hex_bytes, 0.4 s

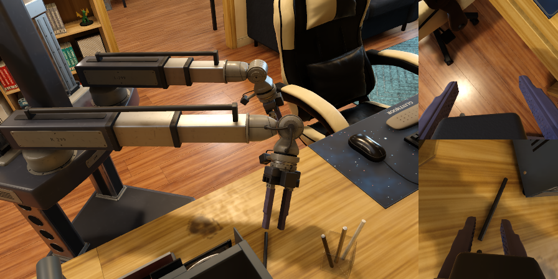R 80 665 457, -25 74 -63, -89 -44 -16, 32. L 175 713 887, 33 94 -7, -14 -3 -99, 80. Camera 721, -8 64 77, 99 12 0

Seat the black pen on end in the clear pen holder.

77983586991C7A4B85989800800800800800800000
